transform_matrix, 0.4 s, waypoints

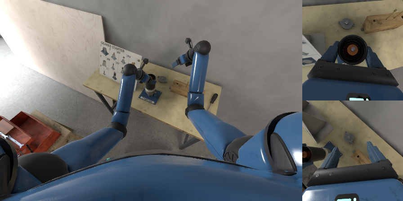R 690 -243 276, 53 22 -82, 39 -92 0, 80. L 622 -38 207, 40 -50 -77, -78 -63 0, 76. Base. Camera 99 -5 790, 51 -4 -86, -7 -100 0
right matrix: 0.756 0.387 0.527 0.690 0.316 -0.922 0.224 -0.243 0.573 -0.002 -0.820 0.276; gripper: 0.080
left matrix: 0.479 -0.779 0.404 0.622 -0.599 -0.627 -0.498 -0.038 0.642 -0.004 -0.767 0.207; gripper: 0.076
base: 0.000 0.000 0.000

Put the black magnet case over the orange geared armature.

right matrix: 0.755 0.387 0.528 0.688 0.316 -0.922 0.224 -0.244 0.574 -0.002 -0.819 0.278
left matrix: 0.476 -0.783 0.401 0.620 -0.604 -0.622 -0.498 -0.037 0.639 -0.005 -0.769 0.200; gripper: 0.066
